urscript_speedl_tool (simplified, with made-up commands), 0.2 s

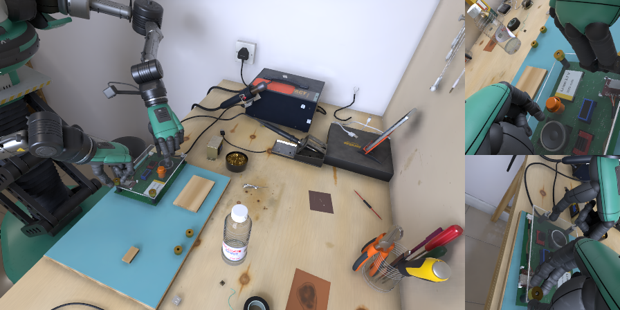R -250 494 478, 1 100 0, 62 0 79, 12, tips 14 30 124, 24 58 125, 6 56 126, -10 41 66, -21 39 59. L -156 496 578, -2 100 2, -54 -3 84, 32, tips 15 -14 125, 15 -79 126, 6 -43 74, -10 -40 66, -22 -39 60. Base. Camera 558, 5 64 77, 100 -7 0

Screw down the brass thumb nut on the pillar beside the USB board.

right: speedl(in_tool([0.000, 0.000, 0.000, 0.00, 0.00, 0.00]), a=5)
right: rq_move(255)
right: set_thumb([0.012, 0.090, -0.029])
right: set_index([-0.006, -0.025, -0.013])
right: set_middle([-0.002, -0.037, -0.023])
right: set_ring([0.000, 0.000, -0.008])
right: set_little([0.001, 0.002, -0.010])
left: speedl(in_tool([0.000, 0.000, 0.000, 0.00, 0.00, 0.00]), a=5)
left: rq_move(164)
left: set_thumb([0.000, 0.000, 0.000])
left: set_index([0.000, 0.000, 0.000])
left: set_middle([0.000, 0.000, 0.000])
left: set_ring([0.000, 0.000, 0.000])
left: set_little([0.000, 0.000, 0.000])
set_base([0.000, 0.000, 0.00])
